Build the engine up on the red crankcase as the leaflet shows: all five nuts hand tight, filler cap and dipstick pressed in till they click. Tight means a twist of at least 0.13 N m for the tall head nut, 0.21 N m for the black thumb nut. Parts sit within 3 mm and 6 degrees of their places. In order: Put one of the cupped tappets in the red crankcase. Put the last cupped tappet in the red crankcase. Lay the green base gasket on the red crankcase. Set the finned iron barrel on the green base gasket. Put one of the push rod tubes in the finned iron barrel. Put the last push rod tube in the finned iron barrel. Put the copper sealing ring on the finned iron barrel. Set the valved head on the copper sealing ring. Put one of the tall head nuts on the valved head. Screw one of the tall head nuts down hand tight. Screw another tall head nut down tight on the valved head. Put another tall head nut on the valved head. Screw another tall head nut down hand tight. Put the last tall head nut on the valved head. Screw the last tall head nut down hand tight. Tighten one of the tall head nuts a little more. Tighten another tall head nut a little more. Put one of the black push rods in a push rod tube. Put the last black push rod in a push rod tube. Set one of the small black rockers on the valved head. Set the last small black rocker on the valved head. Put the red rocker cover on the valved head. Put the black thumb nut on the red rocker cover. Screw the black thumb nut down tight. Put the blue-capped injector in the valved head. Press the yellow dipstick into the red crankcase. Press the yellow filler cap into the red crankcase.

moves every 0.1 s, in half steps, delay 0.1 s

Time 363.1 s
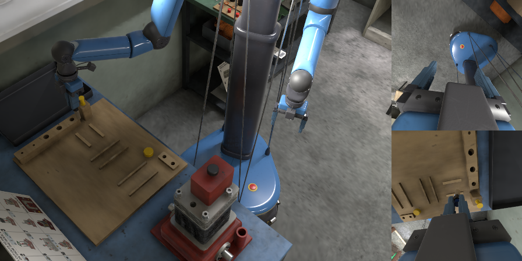C551 R406768495493599493426500567013e479722537 L599791495500600500406500535094e624708567

R558430436494500503500
R559430434491500504500
R558430431490500506500
R558430431490500506500
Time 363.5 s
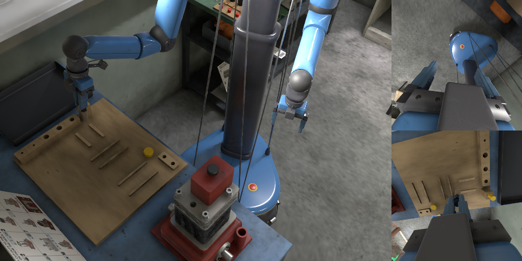C551 R419753481489599487426500567013e484723535 L599791495500600500406500535094e624708567

R560432432488500505500
R561436430487498507500
R562438428489498508500
R563442427489500508500
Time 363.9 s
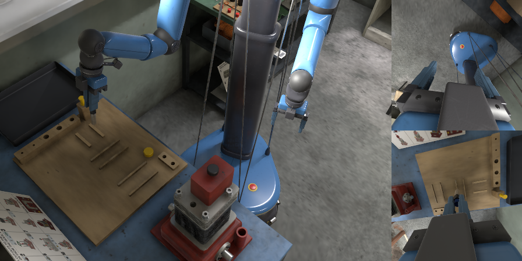C551 R431741468484597480426502567013e486723532 L599791495500600500406500535094e624708567

R564444425487500507500
R566448424487498504500
R569454423488498501500
R570460421489498499500
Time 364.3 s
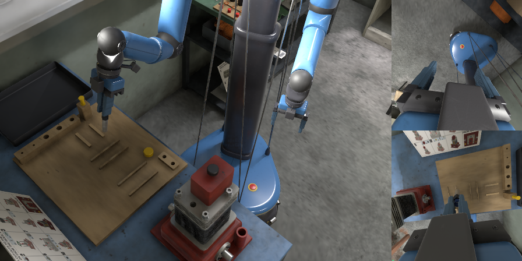C551 R445729452480594472425504566013e489722525 L599791495500600500406500535094e624708567

R573464421490498497500
R575470422491498495500
R575476422494498495500
R575484420497498494500
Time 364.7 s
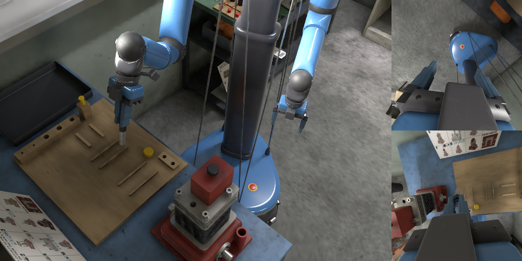C551 R464721433483592465425511565013e492718513 L599791495500600500406500535094e624708567

R577490421502498492500
R578496423508500493500
R576502422512500495500
R576506422511500497500
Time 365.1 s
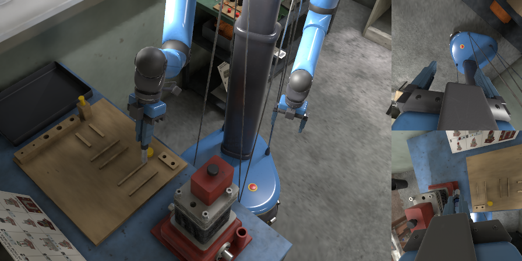C551 R481721416488595470425511565013e498710499 L599791495500600500406500535094e624708567

R575506424511500497500
R575506424511500497500
R575506424512500495500
R575506424512500495500
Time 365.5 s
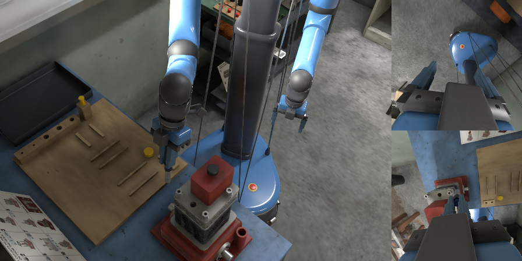C551 R498723399490597480426506566013e505698484 L599791495500600500406500535094e624708567

R571510429511500497500
R553522451511500497500
R533532476511500497500
R514528494509500496500
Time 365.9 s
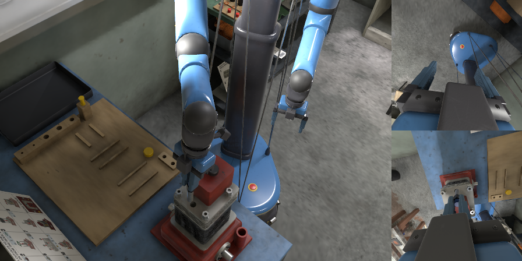C551 R510727389492599488426502567013e509686475 L599791495500600500406500535094e624708567

R503518504506502497500
R497510505504502497500
R498506504
R500502500
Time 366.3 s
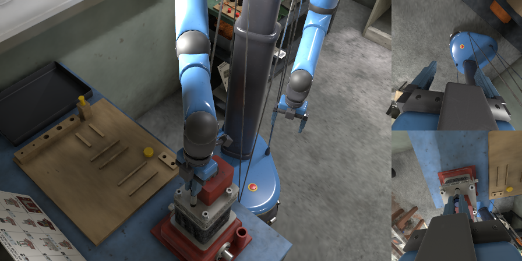C551 R511731389494599492426501568013e510682473 L599791495500600500406500535094e624708567

hold
R500500500
hold
hold
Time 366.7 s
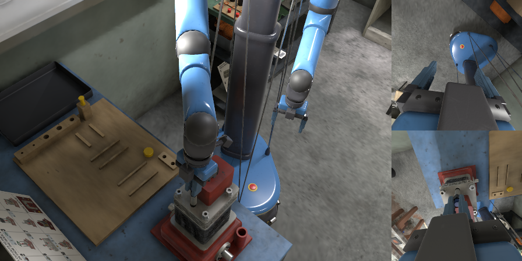C551 R511731389494599492426501568013e510682473 L599791495500600500406500535094e624708567

hold
hold
R500502500
R500504500502500501500
